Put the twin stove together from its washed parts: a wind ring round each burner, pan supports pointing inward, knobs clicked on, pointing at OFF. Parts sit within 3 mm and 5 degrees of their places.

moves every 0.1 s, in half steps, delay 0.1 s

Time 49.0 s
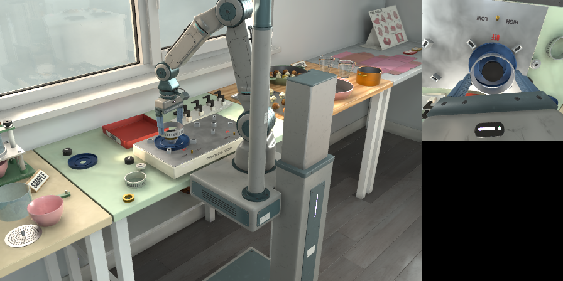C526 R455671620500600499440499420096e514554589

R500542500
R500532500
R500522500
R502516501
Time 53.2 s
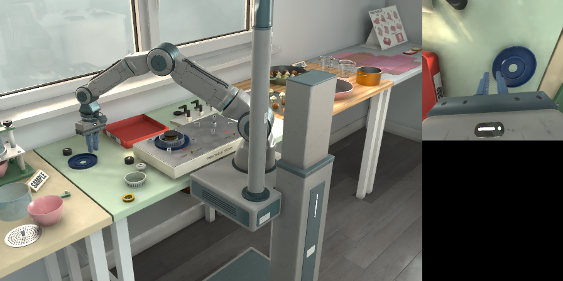C526 R377693619496600494440493420015e455596601

R500524497
R500518500
R502512501
R502506501
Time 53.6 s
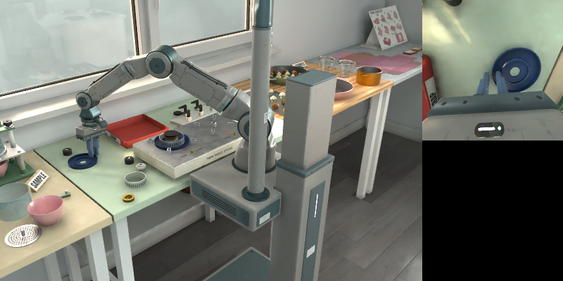C526 R377697619496600494440493420015e454598601

hold
hold
R500498500499500502485
hold
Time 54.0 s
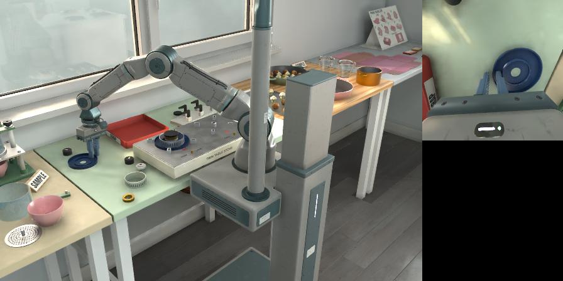C526 R377697619496600494440493420015e454598601

hold
hold
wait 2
R506478502500498500500
R515458507500494500500
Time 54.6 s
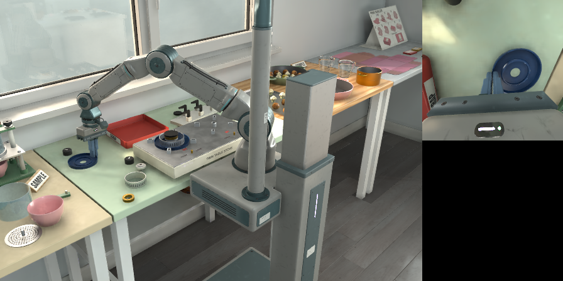C526 R377697619495600493440492420002e455597601

R545446520502484501500
R577446534500472500500
R594444541498468499500
R596444543498466499500
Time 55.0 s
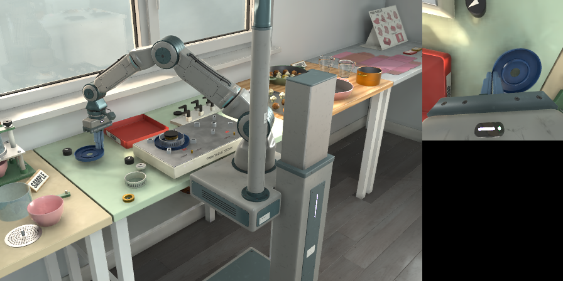C526 R386688622496600494449493414002e462588603

R594448541500466500500
R596450543500466500500
R600454543498464499500
R602460545498464499500
